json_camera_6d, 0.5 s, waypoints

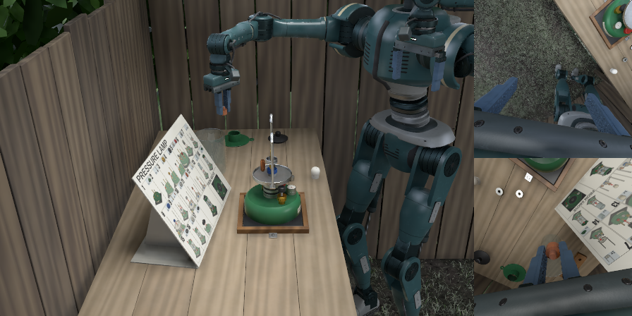R -43 -154 1652, 4 89 46, -72 35 -61, 21. L 445 -195 1304, 4 89 45, -55 -36 76, 110. Base. Camera 881, -4 -89 -45
{"right": {"position": [-0.043, -0.154, 1.652], "rotation": [0.695, 0.303, -0.652, -0.718, 0.345, -0.605], "gripper": 0.021}, "left": {"position": [0.445, -0.195, 1.304], "rotation": [-0.835, 0.279, -0.475, -0.549, -0.357, 0.756], "gripper": 0.110}, "base": [0.000, 0.000, 0.000]}

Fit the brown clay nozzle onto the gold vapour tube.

{"right": {"position": [0.070, -0.123, 1.492], "rotation": [0.696, 0.302, -0.651, -0.717, 0.344, -0.606], "gripper": 0.010}, "left": {"position": [0.445, -0.195, 1.304], "rotation": [-0.835, 0.279, -0.475, -0.549, -0.358, 0.755], "gripper": 0.110}, "base": [0.000, 0.000, 0.000]}
